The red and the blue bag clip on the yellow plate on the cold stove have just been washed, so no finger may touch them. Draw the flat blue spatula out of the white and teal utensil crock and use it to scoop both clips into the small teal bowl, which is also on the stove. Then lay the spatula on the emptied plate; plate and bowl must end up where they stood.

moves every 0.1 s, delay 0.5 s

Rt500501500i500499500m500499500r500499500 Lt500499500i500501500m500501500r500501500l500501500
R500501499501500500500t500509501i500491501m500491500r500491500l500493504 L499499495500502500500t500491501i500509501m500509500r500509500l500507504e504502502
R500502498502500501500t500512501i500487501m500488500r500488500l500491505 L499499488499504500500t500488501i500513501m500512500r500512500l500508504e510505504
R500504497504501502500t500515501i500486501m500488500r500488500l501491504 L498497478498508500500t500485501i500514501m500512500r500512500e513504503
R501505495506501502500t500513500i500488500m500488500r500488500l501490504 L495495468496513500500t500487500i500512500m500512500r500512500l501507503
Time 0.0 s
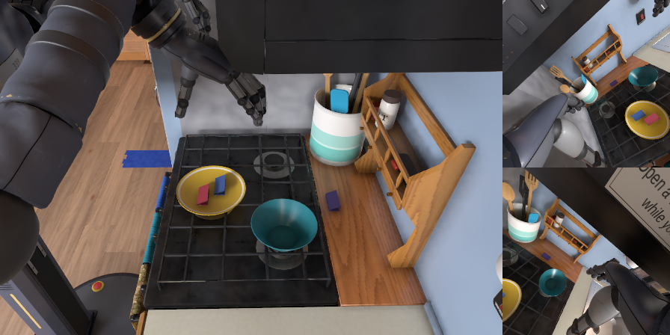C543 R485581363500600500600500503096t515488623i521606624m504606625r487607622l472604602e443562289 L457582444500600500400500497096t515512623i521394624m504394625r487393622l472396602e382517505

R501507493508501503500t500512500i500489500m500488500r500488500l500492502 L492494463495516500500t500489500i500510500m500512500r500512500l501508503
R500510491510501504500t500513500i500489500m500488500r500488500l500487502 L488493463494518500500t500494500i500502500m500502500r500507500l500509502
R500511491511502504500t500512500i500488500m500488500r500488500l500487500 L485490467494518500500t501481498i500509499m500505499r500504500l500507501
R500512491512502505500t500510500i500489500m500488500r500488500l500489500 L483489472494518500500t500496500i500502500m500502500r500502500
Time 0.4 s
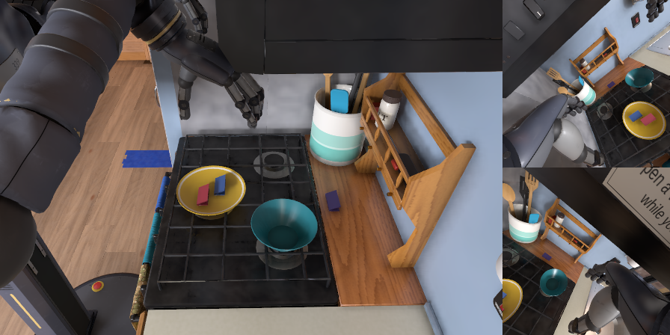C543 R485582363498600503600502502078t515500624i521592626m504595625r488595622l472596607e443563287 L456582439500600498400500504078t515500624i521408626m504405625r487405622l472403606e385518506

R500512491512502505500t500507500i500494500m500495500r500495500l500496500 L482487478493518499500t501486498i500509499m500507499
R500512491512502505500t500502500i500497500m500495500r500495500l500496500 L481486484492518498500t499508500i500497500m500501500
R501513491512502504500t500499500m500499500 L481483489492517497500i500497500
R500513491512502504500t500505499i500495499m500497499 L480482494492517497500t499510501
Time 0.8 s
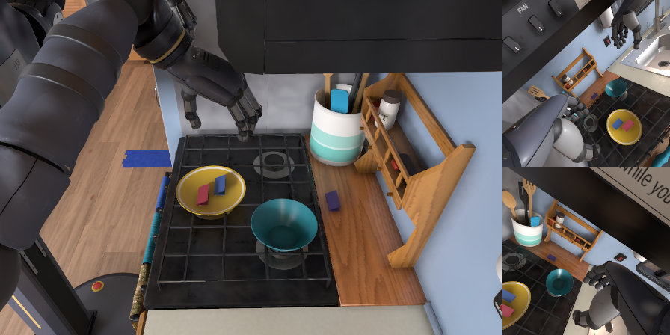C543 R486586360494598517600506501048t515516625i521578626m504580625r488580622l473580610e439569281 L452579423499600491404501529056t515486624i521417626m504414625r488416622l472414609e389518505

R500512491512501505500t500500499i500499500m500499500 L480481500492517495500
R500512491513501505500t500506499i500497499m500498500 L481481505492516494500
R501513491513502505500t500499500i500502500m500499500 L481481511492515493500
R501513490512502505500 L481482515491514491500
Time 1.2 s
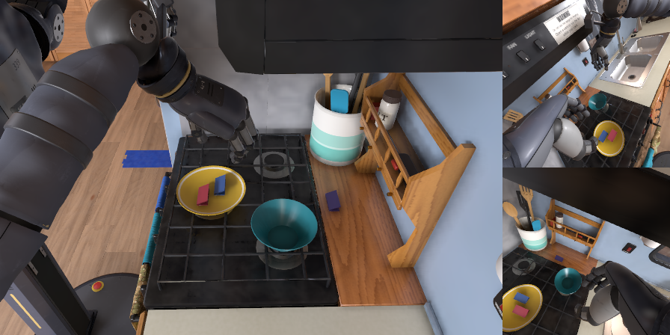C543 R486591357487593535599514499035t515521624i521571626m504572625r488571622l473574609e432576274 L444572415498598481415508552051t515484624i521419625m504418625r488417622l473415609e390525511

R500513490512502505500t500498501 L481484519491513490500
R500513491512502504500 L481486523491512489500
R500513491512502504500 L482488527491510488500
R500513491512502505500 L482491529490509487500
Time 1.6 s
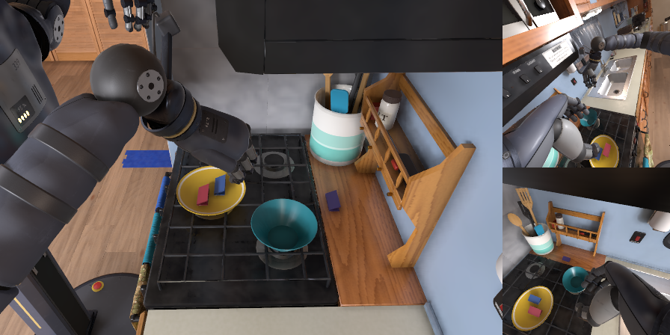C543 R486596353482583552598521501029t515525624i521568625m504570625r488571622l472573609e424581268 L435564416501595470432523569056t515489624i521418625m504417625r488417622l473415609e387538521

R500513491512502505500 L482494531490508487500
R500514491512502505500 L483499533490507487500
R500514491512501505500 L484503534489505487500
R500514492513501505500 L484507534488504488500
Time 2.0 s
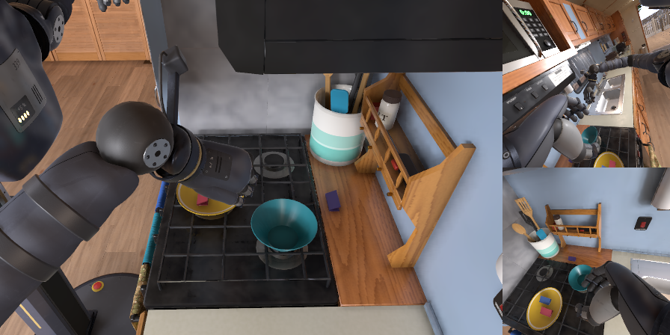C543 R486601350478571567596527502032t515523624i521570625m504570625r488571622l472573609e416585264 L428557425511589456450543575056t515489624i521418625m504417625r488417622l473415609e380560530

R500513491512502505500 L485512532488503490500
R500513491511502504500 L486516530487501492500e483572470
R501511492510502504500 L487521528486500495500e481569462
R500510494509502503500 L488525524485499498500
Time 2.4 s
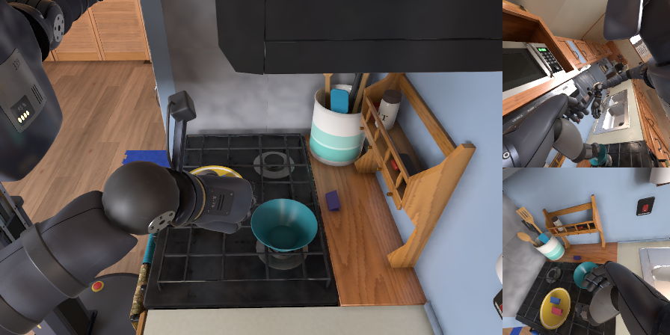C543 R485607346475556579594534506032t515523625i521570625m504570625r488571622l472573609e409588261 L421556439523577441468564570056t515489624i521418625m504417625r488417622l473415609e372590531

R500507496507501502500 L490529520484499500500
R500505497504500502500 L492532516483499503500
R500503498502500501500 L495533512484499507500e474538444
L496533507484500509500e472527447
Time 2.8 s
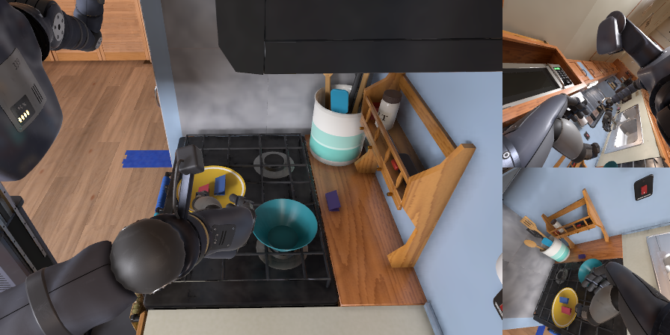C543 R486611343474540588592539509032t515523625i521570625m504570625r488571622l472573609e405590260 L415562452531560426479580556056t515489624i521418625m504417625r488417622l473415609e364622518

L497533503485500510500e473520449
L499533499485501511500e475513452
L502532494486502512500e475506458
L504530491487503513500e471498466
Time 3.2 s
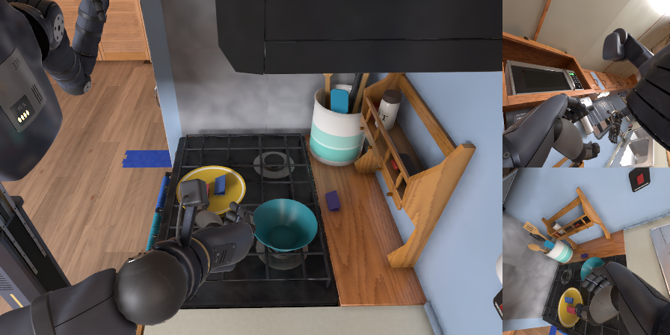C543 R486613342474533591591540511032t515523625i521570625m504570625r488571622l472573609e403591259 L411575458530541414475590534056t515489624i521418625m504417625r488417622l473415609e355644494

L506529488488503514500e474495471
L507528485489503515500
L510527482490503515500
L513526479491504515500
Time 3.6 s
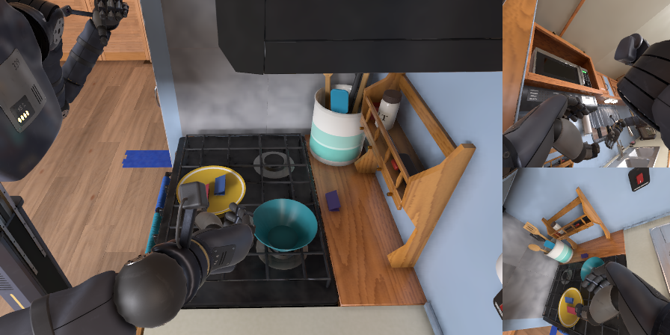C543 R486613342474533591591540511032t515523625i521570625m504570625r488571622l472573609e403591259 L410588458524524406460591513056t515489624i521418625m504417625r488417622l473415609e344651473

L517524477492503516500e486492493
L520522476493503517500e481487509
L523520475494502518500e483484526
L527519475496500518500e491488530
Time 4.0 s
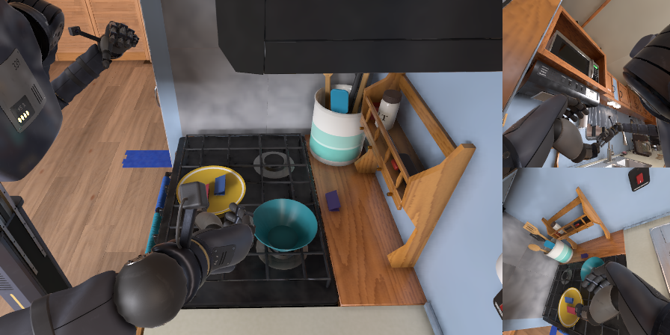C543 R485613342474533591591540511032t515523625i521570625m504570625r488571622l472573609e403591259 L413600451515511402442581500056t515489624i521418625m504417625r488417622l473415609e334649461

L531517476498499518500e503496525
L535515477499498519500
L536512480500496519500
L536510484502495518500
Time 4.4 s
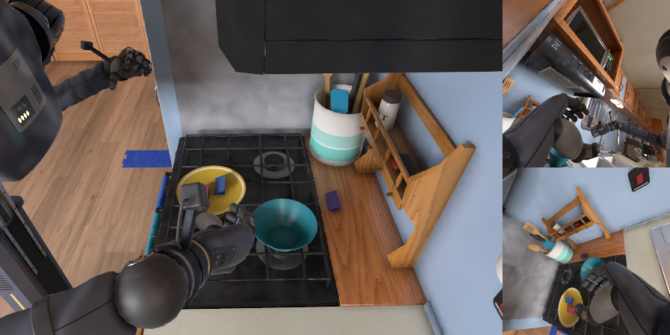C543 R486614342474533591591540511032t515523625i521570625m504570625r488571622l472573609e403591259 L422609440508502400423564495056t515489624i521418625m504417625r488417622l473415609e328645463

L534507489502494517500
L532506493502493515500
L529505496502493514500
L527503498502493513500
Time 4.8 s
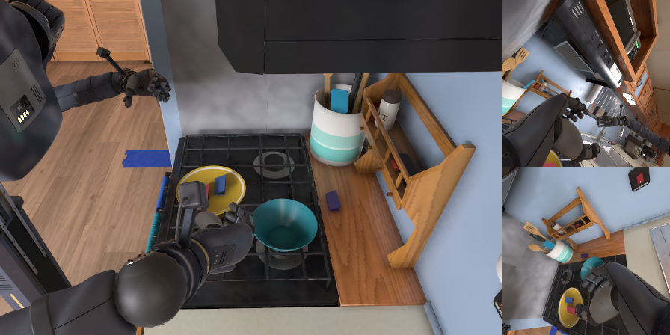C543 R486614342474533591591540511032t515523625i521570625m504570625r488571622l472573609e403591259 L436616430510502400409540492056t515489624i521418625m504417625r488417622l473415609e332645473

L526501500502492512500
L526501501502492512500
L526501502502491513500
L527501505502489514500
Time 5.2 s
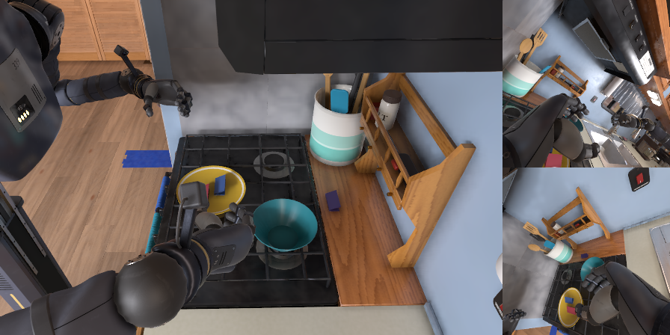C543 R486614342474533591591540511032t515523625i521570625m504570625r488571622l472573609e403591259 L451620426517508402403515484056t515489624i521418625m504417625r488417622l473415609e344643489

L527500507503488513500
L526500508503488513500
L521499508502490511500
L514499506501493507500
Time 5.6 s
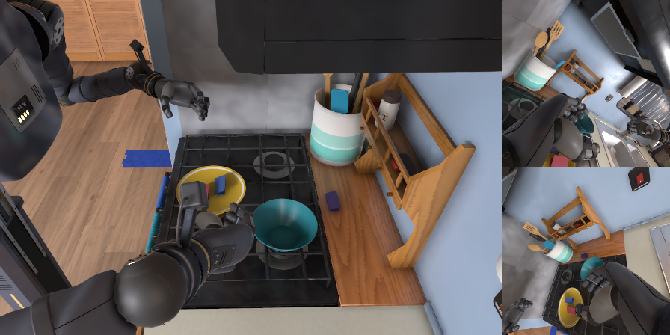C543 R486614342474533591591540511032t515523625i521570625m504570625r488571622l472573609e403591259 L462621426527514405404498472056t515489624i521418625m504417625r488417622l473415609e355648488

L508499504501496504500
hold
hold
L500500500t500498500i500501500r500501500l500501500
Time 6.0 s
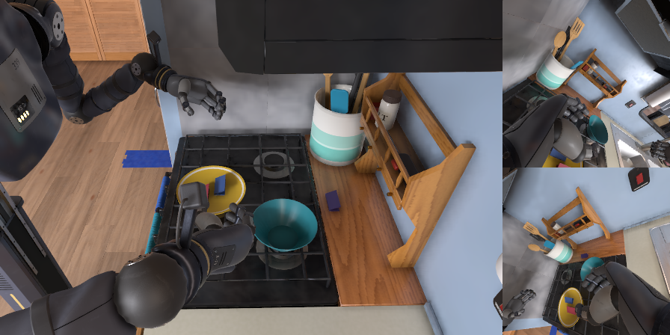C543 R486614342474533591591540511032t515523625i521570625m504570625r488571622l472573609e403591259 L472621429537522410410484459056t515489624i521418625m504417625r488417622l473415609e368655478

L506498500501498501500t500495500i500505500m500505500r500505500l500505500
L513495500501495502500l500505500
L521492501502491504500t501500500i500501500m500501500
L527490501504487505500t501493499i500503500m500501500
